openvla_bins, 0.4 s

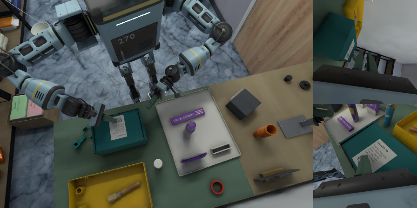R -218 86 833, 77 36 53, -18 92 -36, 0. L -37 11 795, -58 80 -17, -4 -24 -97, 12. Base. Camera 940, -3 -37 -93

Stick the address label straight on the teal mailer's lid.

128 128 142 128 128 128 0 128 128 128 128 128 128 28 128 128 128
